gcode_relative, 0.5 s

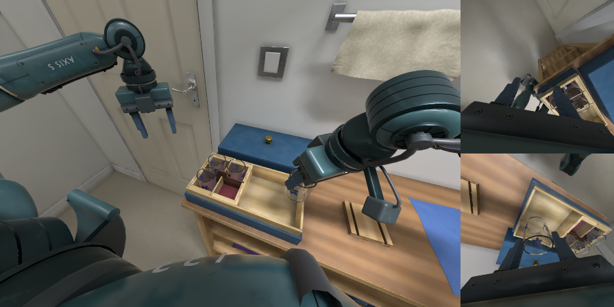R 364 -39 164, 26 21 -94, -64 77 0, 57. L 370 354 192, 0 0 -100, 63 -77 0, 67. Base. Head 22 42. Camera 107 31 434, 69 28 -67, 38 -93 0

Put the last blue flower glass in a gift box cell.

T1 G91 G1 X-13.5 Y80.4 Z0.2 A0.1 B0.0 C4.5 S51.6
